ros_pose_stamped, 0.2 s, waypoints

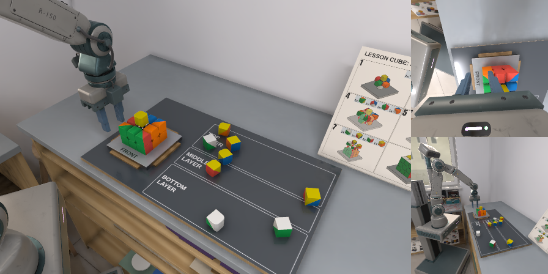R 348 245 884, 1 1 -100, 84 54 1, 39. Camera 325 -405 1351, 31 70 -65, 92 -40 1
pose: {position: {x: 0.3476, y: 0.2455, z: 0.8840}, orientation: {x: 0.479, y: 0.878, z: 0.006, w: 0.002}}
gripper: {position: 0.0386}

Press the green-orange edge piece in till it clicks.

pose: {position: {x: 0.3549, y: 0.2333, z: 0.8799}, orientation: {x: 0.480, y: 0.877, z: 0.005, w: 0.001}}
